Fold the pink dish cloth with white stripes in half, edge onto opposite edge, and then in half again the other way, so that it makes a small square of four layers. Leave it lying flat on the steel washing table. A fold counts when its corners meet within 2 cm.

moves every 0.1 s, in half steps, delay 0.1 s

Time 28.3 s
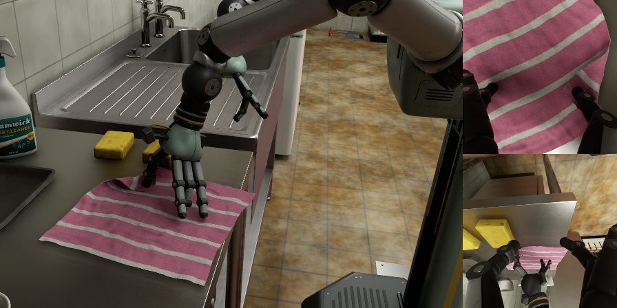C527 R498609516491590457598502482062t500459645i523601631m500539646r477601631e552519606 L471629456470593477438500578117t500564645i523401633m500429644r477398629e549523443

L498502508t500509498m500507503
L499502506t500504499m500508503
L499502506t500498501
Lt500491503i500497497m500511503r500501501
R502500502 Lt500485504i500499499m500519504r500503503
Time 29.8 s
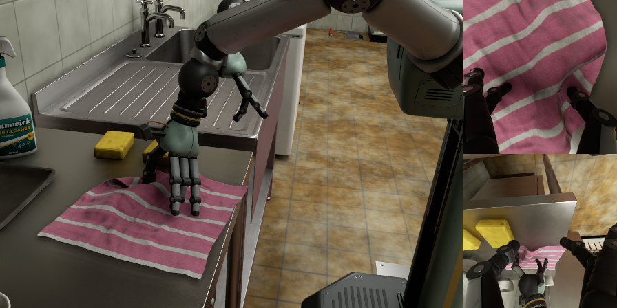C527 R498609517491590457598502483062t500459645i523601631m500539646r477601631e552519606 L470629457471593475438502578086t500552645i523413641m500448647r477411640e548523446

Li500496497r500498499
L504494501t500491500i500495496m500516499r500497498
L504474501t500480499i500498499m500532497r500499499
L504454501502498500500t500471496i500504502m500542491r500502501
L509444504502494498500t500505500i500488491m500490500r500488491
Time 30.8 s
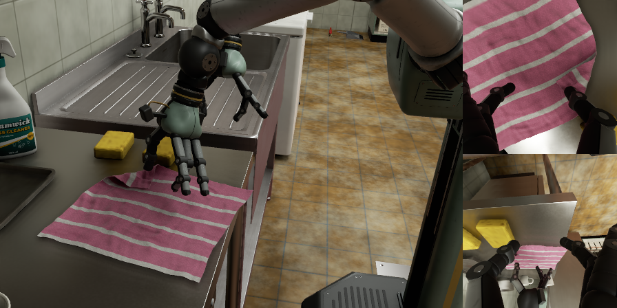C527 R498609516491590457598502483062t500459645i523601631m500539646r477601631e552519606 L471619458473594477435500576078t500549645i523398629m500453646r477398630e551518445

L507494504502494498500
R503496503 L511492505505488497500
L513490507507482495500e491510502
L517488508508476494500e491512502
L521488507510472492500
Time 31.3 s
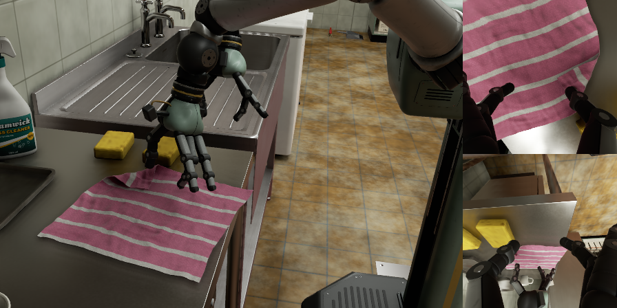C527 R498608517491590457598502483062t500459645i523601631m500539646r477601631e553519606 L474617459479595479425498566079t500549645i523398629m500453646r477397629e551519445

L521488509510470492500
L521488509510470492500
L521488509510470492500
L521488509510470492500
L521488509510472492500
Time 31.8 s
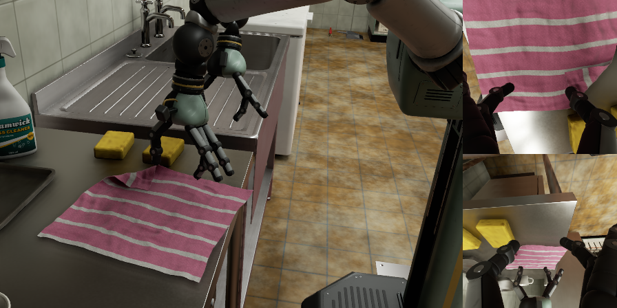C527 R498608517491590457598502483062t500459645i523601631m500539646r477601631e553519606 L479615461490598484410499544079t500549645i523398629m500453646r477397629e551519445

L519490508510478492500
L515492505508482494500
L512494503505486497500
L507494504502490498500
hold
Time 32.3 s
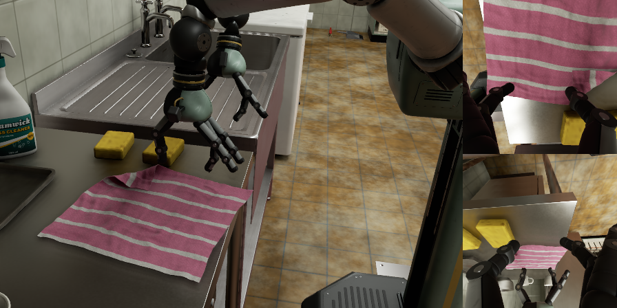C527 R498608516491590457598502483062t500459645i523601631m500539646r477601631e553519606 L482613462498599490404501527079t500549645i523398629m500453646r477397629e551520444

L503498503
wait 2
L502500500
L502516502502500500500
L499534504
L497548503
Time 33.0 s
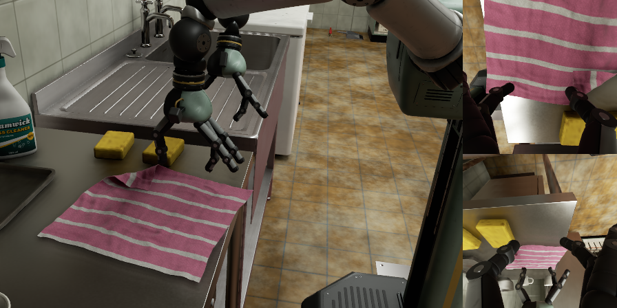C527 R498608517491590457598502483062t500459645i523601631m500539646r477601631e553519606 L482615462498600490403501526079t500549645i523398629m500453646r477397629e550520444

L499552504
L501542504
L502530502
L504516501
L504508501
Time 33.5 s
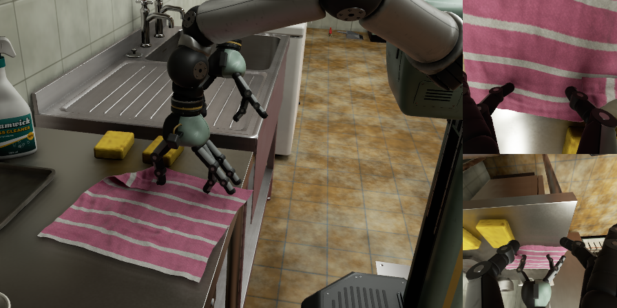C527 R498608516491590457598502483062t500459645i523601631m500539646r477601631e553519606 L482627463499600490403501526079t500549645i523398629m500453646r477397629e547526444

L502506500
L502506500
L502506500
L502506500
Lm500500501
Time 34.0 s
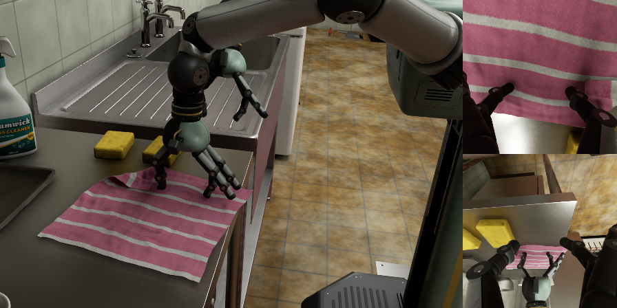C527 R498608517491590457598502483062t500459645i523601631m500539646r477601631e553519606 L481629463499600490403501526080t500549645i523398629m500452646r477397629e546527445

hold
hold
L510506502500500500500
L523504505
L539504509500502498500m500500501
L547504511
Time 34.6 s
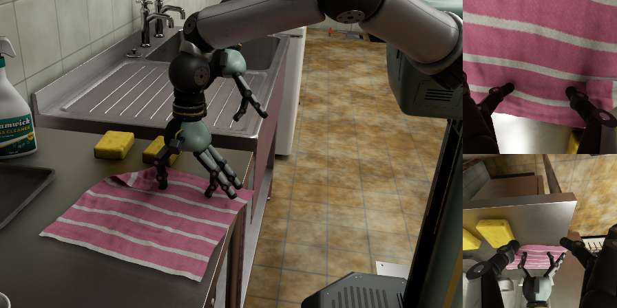C527 R498608517491590457598502483062t500459645i523601631m500539646r477601631e553519606 L484629463499600490404502526080t500550645i523398629m500453646r477397629e548526443

L545504510500500500500m500499501
L535504510
L521498507t500499500
L512486503t500499500m500498501
L504474501
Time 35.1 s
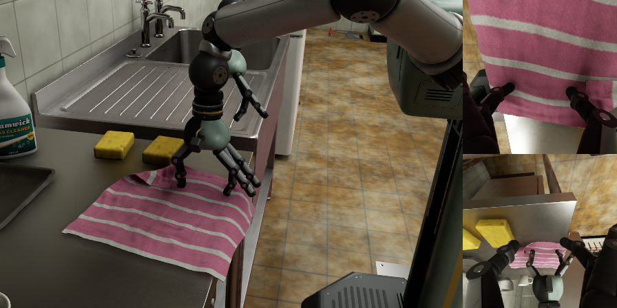C527 R498608516491590457598502483062t500459645i523601631m500539646r477601631e553519606 L492629465500600490404502527080t500550645i523398629m500452647r477397629e552525439

L504466501
L504464501m500501499
L502468500
L502476500
hold
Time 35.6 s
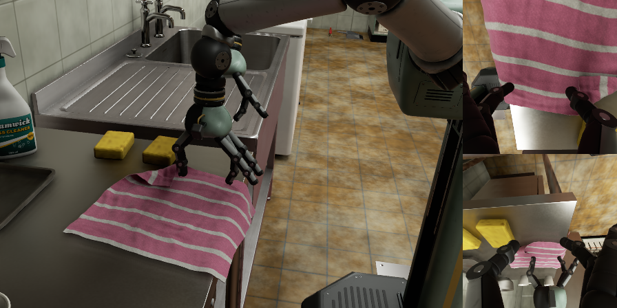C527 R498608517491590457598502483062t500459645i523601631m500539646r477601631e553519606 L492621465500600491404502527080t500550645i523398629m500452647r477397629e554521439

hold
hold
L502498500
R501500494498502502500 L495492485498500502500t500497500m500504500
R499504485496504501500 L483486465495500503500t500496500m500505500
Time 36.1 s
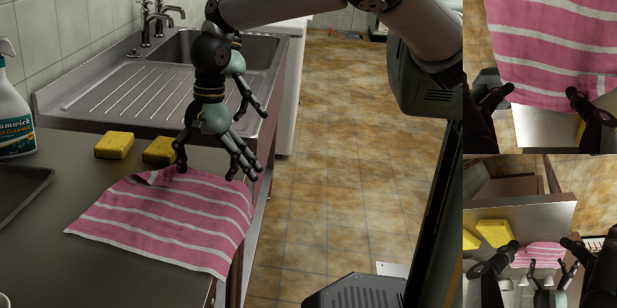C527 R498609516490590457598502482062t500459645i523601631m500539646r477601631e552519606 L492620464499599490404502527079t500549645i523398629m500453646r477397629e554521439

R499506477496506501500 L470480442493502505500t500496500m500505500
R497508469493508503500 L462476422488504506500t500497500m500505500
R496510464491510502500 L458472413488504508500t500497500m500505500
R495512460491510502500 L456472412488502508500
R491514449491510502500 L458484415488502508500t500496500e486510507
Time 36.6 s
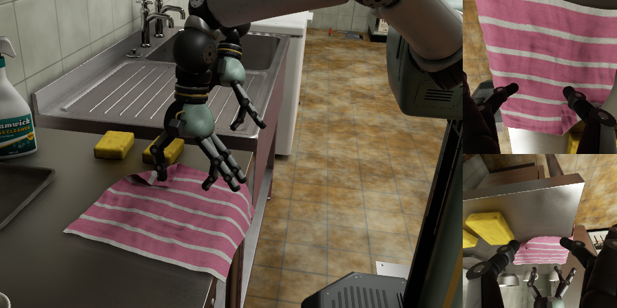C527 R496611506486587452597502474062t500459645i523601631m500539646r477601631e550524602 L481614442494598481404500529067t500545645i523398629m500460646r477397629e555519440

R490518436491508502500 L458496415488504508500t500498500m500504500e478520505
R488518436493508503500 L462506422488504506500t500492500i500503503m500513499r500504503
R490516442495508503500 L469508436491502504500t500498500i500499500m500499500r500499500
R495512460495506503500 L481504457493502505500t500498500m500496500r500499499
R499504475 L489500475i500499499
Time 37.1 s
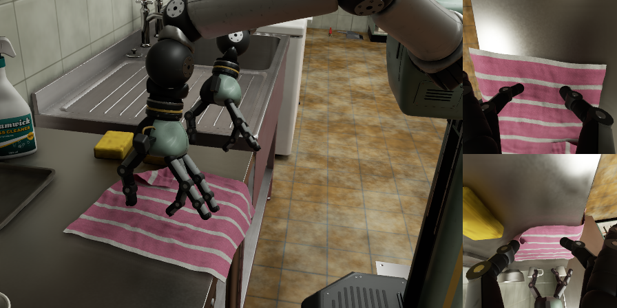C527 R493616491481584449595502468062t500459645i523601631m500539646r477601631e548531592 L471615423490596474405499531057t500540645i523398629m500466646r477399630e551522441

R502500490 L496498489m500497500
hold
Li500498498
hold
R500500500t500502500i500502498m500498501r500502498 L502500500t500498500i500498498m500502500
R496512491496500501500m500497500 L497516497498498500500t500497500i500499499m500504500
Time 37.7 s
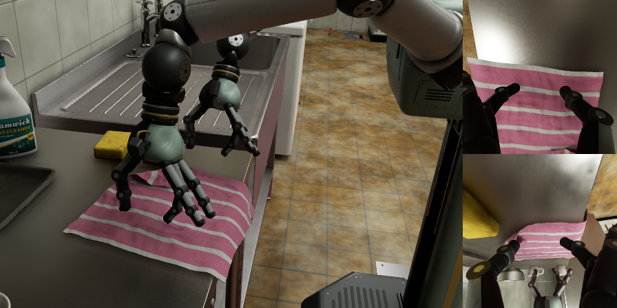C527 R492617489480583448594502467062t500459645i523601631m500539646r477601631e548533589 L470615421489596473405498532061t500540645i523399631m500461646r477398629e550523442

R490526479494500501500t500510499i500500499m500485498r500500499 L491534494497498497500t500491499i500501500m500514498r500504503
R486538472494500501500t500502500i500502498m500498500r500502498 L488548489499498496500t500499500i500498498m500501500r500499500
R485544468493498503500t500507499i500502498m500491499r500502498 L489552487499498496500t500500501i500496496
R490540471t500498500i500504496m500506501r500504496 L495546487t500502500i500496496
R495528478 L500534492t500501500i500496496
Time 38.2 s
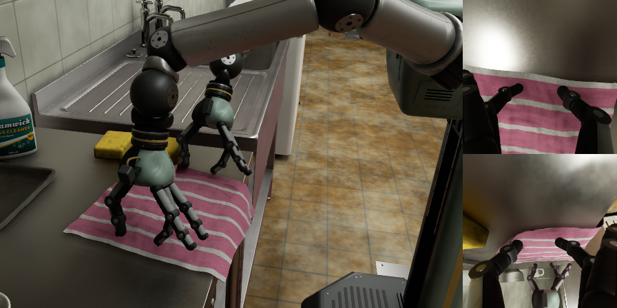C527 R488627480480580444595501468047t500465644i523599633m500530646r477599633e547544582 L467628417493595471405502530055t500537645i523401632m500465646r477397629e544531445

R500516490 L503518495m500499500
R502506498 L505512497i500496496
R500506500 L502510498
R500508500m500504501r500504496 L502508500m500499501
R500508498t500499501i500505495m500504501
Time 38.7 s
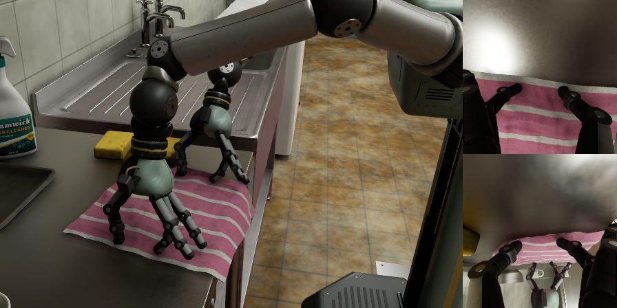C527 R488628479480580443595501468053t500463644i523598633m500534646r477598633e547547580 L467629417492595471405501531055t500537644i523402633m500465646r477397629e543533445

Ri500506495m500504501 Lt500501501i500496496
Ri500506494m500505501 Lm500499502
Ri500504496r500506494 L504510499
Rt500498500
Ri500503497r500504496 Li500496496
Rm500505501r500504496 Lm500498501
Rt500497501m500505502 L502510498500500498500
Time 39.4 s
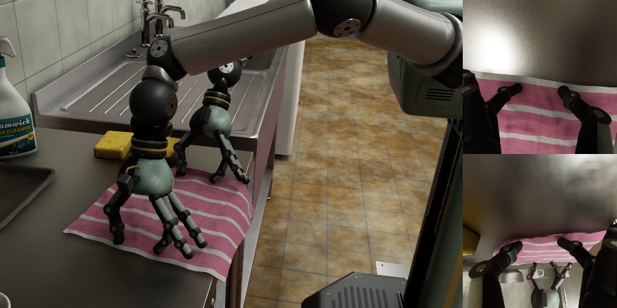C527 R488628479480580443595501468054t500463645i523600632m500535646r477599633e547547579 L467629417492595471405501530055t500537645i523402633m500465647r477397629e543533446

R502508500500500498500r500504496 L502508500
Li500496496m500498501
R504510499m500505501 Lm500498501
R504510499 L504508499t500502500
Rt500497500r500504496
L504508499500500498500i500496496
Lm500497500
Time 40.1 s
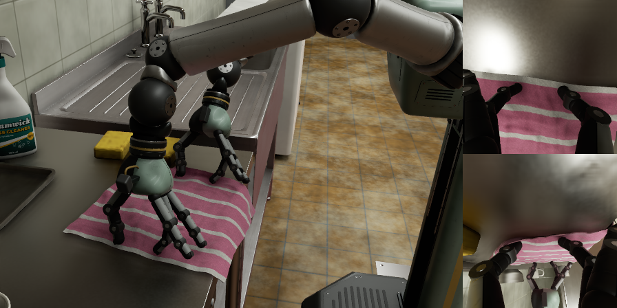C527 R488628479480580443595501468055t500463645i523600631m500536647r477598633e547547579 L467628417493595471405502530055t500537645i523402634m500465647r477397629e542533446

hold
Rr500504496
Lt500502501
R504510501500498498500 L504508499498500498500i500496496
Lt500503501
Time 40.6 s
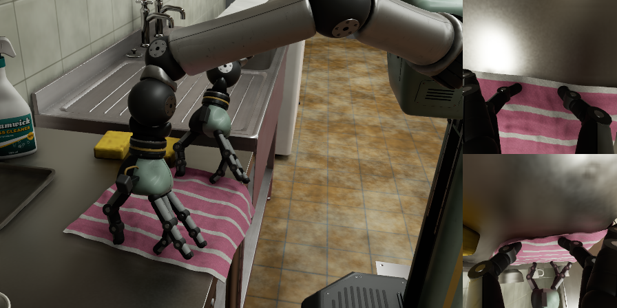C527 R488628479480580443595500468056t500462645i523600631m500536647r477598633e547547579 L467629417492595471405502530055t500537645i523403634m500464646r477397629e543533446

Rr500504496
hold
Li500496497
hold
hold
Rt500503500i500502498m500497500r500505495 Lt500497500i500496496m500503500
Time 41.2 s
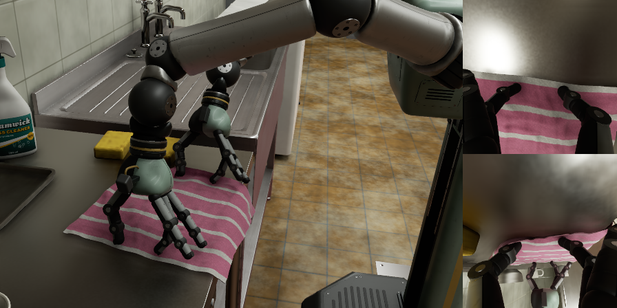C527 R488628479481579442595500468056t500462645i523600631m500536647r477597634e547548580 L467629417492595471405502530057t500537645i523401633m500463647r477397629e543533446

Rt500505500m500495500 Lt500495500m500505500
hold
R504508501 Lt500495500m500505500
Rt500505500m500495500 L506508499t500495500m500505500
Rt500505500m500495500 Lt500495500m500505500
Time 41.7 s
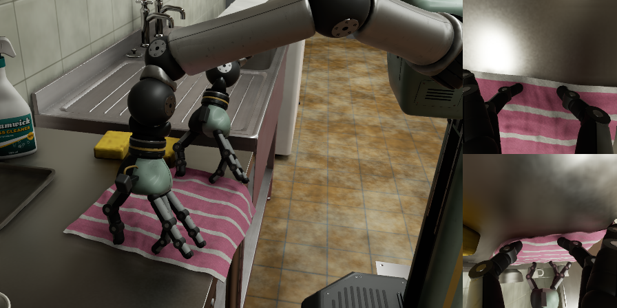C527 R487628479481579442595500468053t500464645i523600632m500535647r477598633e547547580 L466628417492595471405502531051t500536645i523402633m500467647r477397629e543533446

Rt500505500m500494500 L506508499m500505500
Rt500505500 Lt500495500m500505500
Rt500505500m500494500 Lt500495500m500505500
Rt500505500m500494500 Lt500495500m500505500
Rt500505500m500494500 Lt500495500m500505500
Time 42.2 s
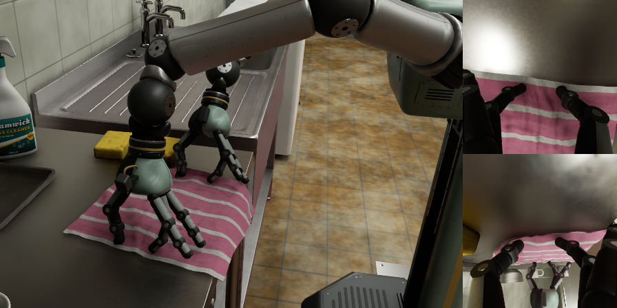C527 R487628479481579442595500469046t500466645i523600632m500530647r477598633e547547580 L466628417492595471405502530044t500534645i523402633m500472647r477397629e543533446

R506510501t500506500m500494500 Lt500495500m500505500
Rm500494500 Lt500495500m500505500
Rt500506500m500494500 Lt500494500m500505500
Rm500494500 Lm500505500
Rt500506500m500494500 Lm500505500
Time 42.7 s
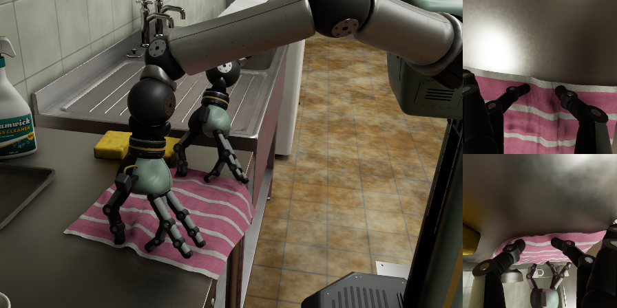C527 R487628479480579442595501468037t500469645i523600632m500523647r477598633e547547580 L466628417492595471405501531036t500532645i523402633m500479647r477397629e543533446

Rm500494499 L509508498t500494500m500505500
Rt500506499m500494499 Lm500505500
Rt500507499m500494499 Lm500505500
Rm500495500 Lt500494500m500505500
Rm500496500 Lm500506500
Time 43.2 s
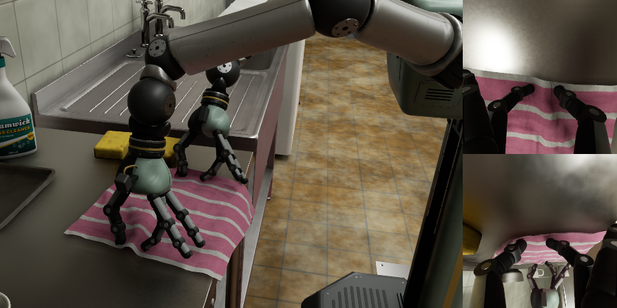C527 R487628479480579443595501468026t500471645i523600632m500515646r477598633e547547580 L466628417492595471405501531027t500531646i523402633m500486647r477397629e543532446

Rm500496501 Lt500494500m500506500
Rt500506500m500495500 L509508498t500493500m500506500
Rm500495500 Lt500493499m500506499
Rm500494500 Lt500493499m500506499
Rt500506500m500495500 Lt500493499m500505500
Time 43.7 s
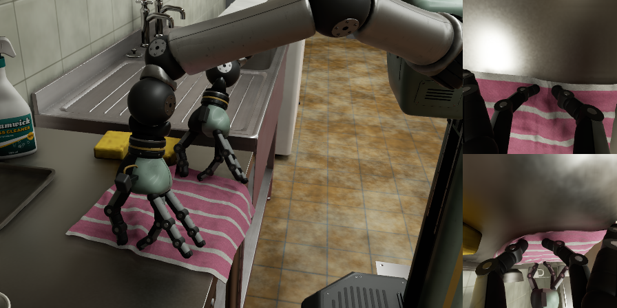C527 R487628479480579443595501468018t500473646i523600632m500509647r477598633e547547580 L466628417492595471405501531015t500527645i523402633m500494646r477397629e543532446

Rm500495500 Lm500505500
Rt500507499m500494499 Lt500494500m500505500
Rt500507499m500494500 Lt500494500
R510510500t500507499 Lm500502500
Rt500507499 Lt500494500
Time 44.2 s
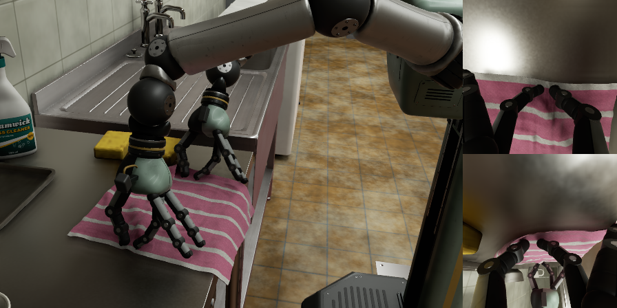C527 R487628479480579443595501468008t500475646i523600632m500501647r477598633e547547580 L466628417492595471405501531006t500523646i523402633m500500647r477397629e543532446

L509508498t500493499
Rt500506500
R508510500t500506500 Lt500493500
Rt500507500 Lt500494500
Rt500507499 Lt500494500
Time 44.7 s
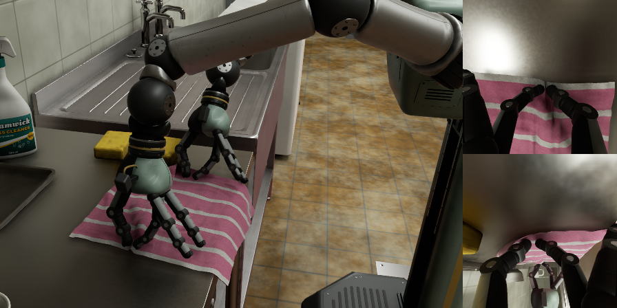C527 R487628479480579443595501468004t500478646i523600632m500500647r477598633e547547580 L466628417492595471405502531001t500518646i523402633m500500647r477397629e543532446

Rt500508499 L509508498t500494500
Rt500508499 Lt500493500
Lt500493499
Rt500507499m500502500 L509508498t500493499
Rt500507499m500504500 Lt500492499
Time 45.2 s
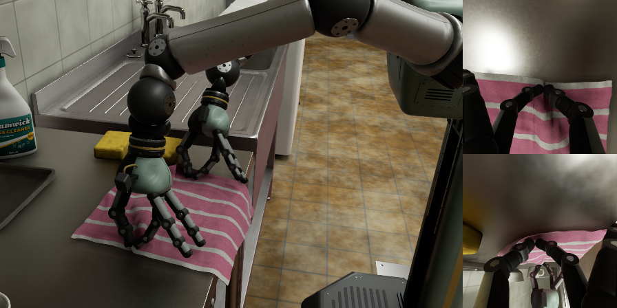C527 R487628479480579443595501468000t500483646i523600632m500500647r477598633e547547580 L466628417492595471405502531000t500514646i523402633m500498647r477397629e543532446

hold
Rt500506500 Lt500493499
Rt500506500 Lt500492499
Rt500506500 L509508498t500492499
Rt500507499 Lt500496498m500506497
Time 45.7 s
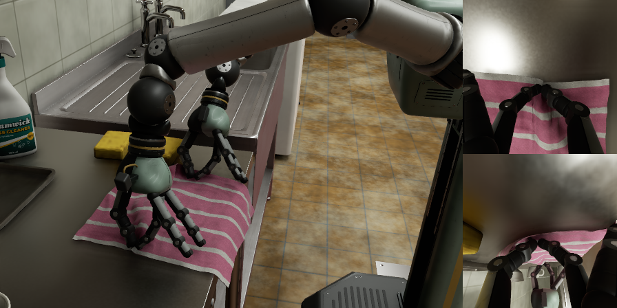C527 R487628479480579443595501468000t500488646i523600632m500504647r477598633e547547580 L466628417492595470405502531000t500509646i523402633m500496648r477397629e543532446

R510510500t500505497m500494497r500504496 Lt500492496i500497498m500512494r500503503
Rt500509496i500499500m500488494r500502499 Lt500489494i500501501m500518490r500506505
R508510500t500512494i500496503m500483491r500498502 Lt500487494i500504503m500520489r500506505
Ri500494505m500483492r500495504 Li500507506r500506505
Rt500511495i500494505r500493505 Li500507505r500506505
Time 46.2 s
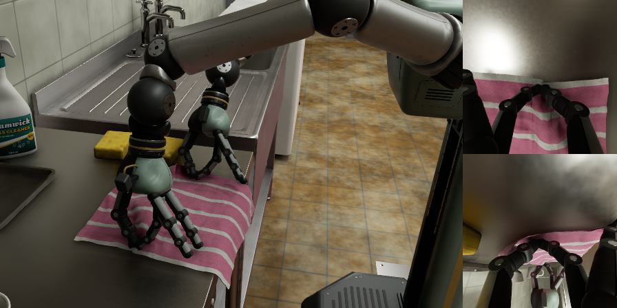C527 R487628479481579442595500469000t500490645i523596635m500503646r477596635e547547580 L467628417493595470405502530000t500509645i523404635m500497648r477403634e543532446

Ri500494504r500494504 Li500506504r500506505
Ri500494504r500496503 Lr500507505
Ri500494504r500494504
Ri500493505 Li500498498
Rr500498501 Lr500503501
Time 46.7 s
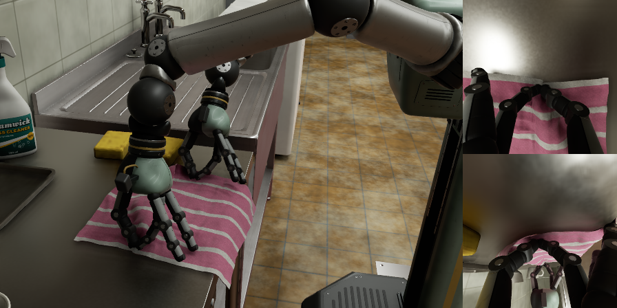C527 R487628479481580442595500469000t500490645i523595636m500502646r477587641e547547580 L467628417493595470405502530000t500508645i523415643m500497648r477411640e542532446

Rr500499500 Lr500503502
Rr500499500 Lr500504502
Rr500497502 L506506499r500505503
R506504499r500495502 L506500499t500490495i500493495m500517491r500502501
R508490500r500496502 L506482499t500510503i500494496m500494501r500495497
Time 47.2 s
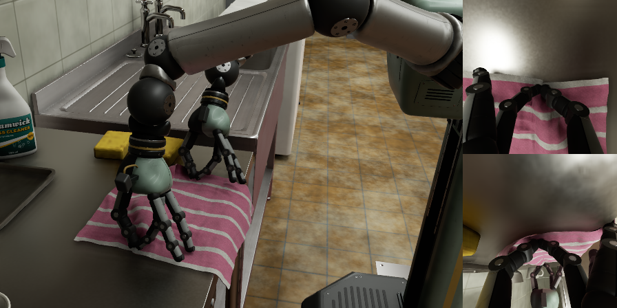C527 R488628479482580442595499469000t500490645i523594637m500502646r477584643e547547580 L467628417493595470405503530000t500509645i523416643m500497648r477416643e542532446

R517478498r500498501 L508460502t500540505i500488492m500457504r500485490
R533474491i500495503r500497501 L511440515t500557501i500481486m500439500r500484489
R550482489i500497502 L522436532t500549498i500484487m500444497r500487490
R552498487i500497502 L535444555t500535494i500491492r500494495
R543512489i500497502r500498501 L543456571r500496497
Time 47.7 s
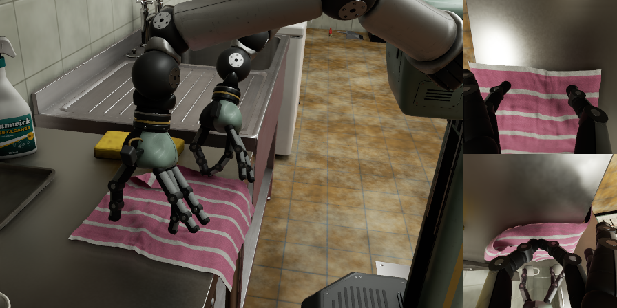C527 R495624476481580443595500469000t500490645i523587641m500502646r477579645e547543581 L470616421493595470405503530100t500558649i523402633m500440649r477400632e546525446

R526520494i500499501m500486492r500498501 L545470572500504498500i500498498
R511520498t500503499i500498501m500497498r500495502 L541482565500512498500i500495496
R504512501t500502499i500503498m500498498r500503499 L535492555500520498500t500502499r500498498e520488486
Ri500507495m500497498r500508496 L533500546500528498500t500500499
Ri500506496m500497498r500511495 L532504542498532498500
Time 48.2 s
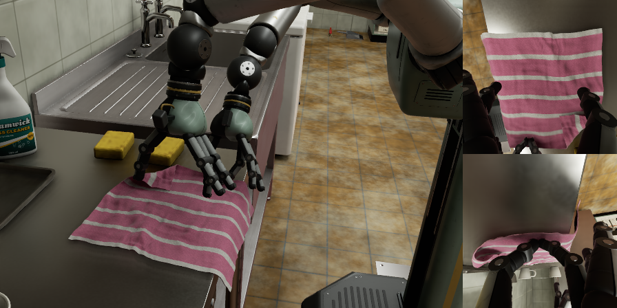C527 R500628475481580443595500469000t500490645i523587641m500504646r477580644e547544581 L480611440490595472410504544119t500569645i523399631m500432647r477399631e555516442

Rt500504498i500504497m500493497r500510495 L533506544498534498500
Rt500508496i500500499m500487493r500504498 L531506546500534500500
Rt500509495i500497502m500486492r500499500 L531506546500534498500
R503502503t500504497i500493504m500492496r500495503 L533504544500534498500
Rt500500499i500493504m500498499r500496502 L531504544500532498500
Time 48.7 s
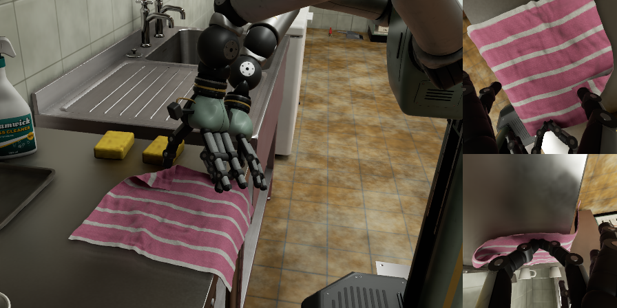C527 R500628475481580443595500469000t500491644i523588640m500503645r477586641e547544581 L488613452483595476429505571119t500569644i523398630m500432647r477399631e561513439

Ri500497501m500499499r500499501 L526504539500528498500
Ri500502499r500502498 L520504531500522500500
Rt500503499i500505497m500495498r500505497 L516502522500516500500
Rt500507497i500502499m500489494r500502498 L511500513500510498500
Rt500508496i500497502m500487493r500498501
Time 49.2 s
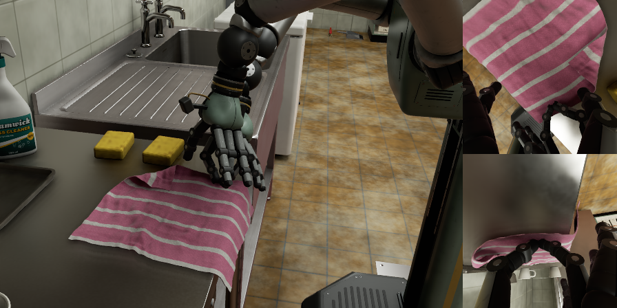C527 R500628475481580443595500469000t500490643i523587640m500504645r477587640e547544581 L493614459479596479444506583119t500569644i523398630m500432647r477399631e563512438

Rt500507497i500493504m500489494r500494503 L503500503
Rt500500499i500493504m500499500r500493504
Rt500494501i500518487m500506502r500518487
Rt500496501m500505502
R502502502t500497502m500501502
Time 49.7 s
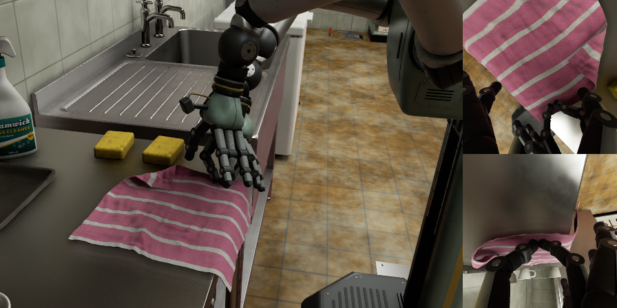C527 R500628475481580443595500469000t500488643i523596635m500506646r477595635e547544581 L493615459480596480444506583119t500569644i523398630m500432647r477399631e563512437

R500502500m500499501
R500504500m500498501
Rt500500501m500497500
Rt500501501m500496500
hold
Rt500502501 L502498502
Rt500503501
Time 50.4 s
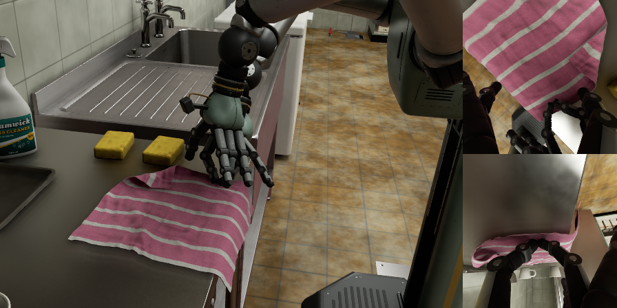C527 R500628475481580443595500469000t500489645i523602629m500504647r477602629e547544581 L493615460480596480444506583119t500569644i523398630m500432647r477399631e563512438

Rm500497499
Rt500505500m500496499 L502498500
Rt500505500
Rt500505500
Rt500506500
Rt500507499 L500504500
R506506499t500505498m500491496r500500501 L498520502500500502500
Rt500509496i500496504m500484493r500498502 L497536503
